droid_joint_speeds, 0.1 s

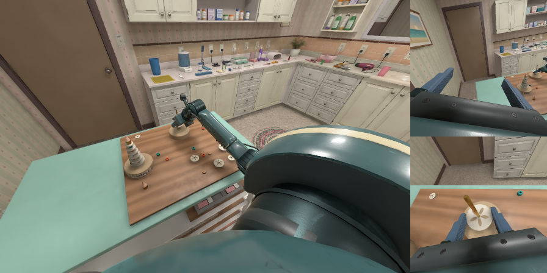R joints 31 31 -6 87 -149 69 2, 633 -370 947, 72 3 -69, 4 -100 0, 54. L joints -3 58 69 136 -84 72 -14, 338 367 1315, 93 -35 -7, -35 -86 -38, 110. Torso joints 425. Base. Head -43 40. Camera 91 -58 1362, 56 -52 -64, -68 -73 0

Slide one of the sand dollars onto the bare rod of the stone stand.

[-0.06, -0.03, 0.01, -0.05, -0.02, -0.10, -0.03, 0.53, 0.00, 0.00, 0.00, 0.00, 0.00, 0.00, 0.00, 0.00, 0.001, 0.000, 0.000, 0.00, 0.00, 0.00]
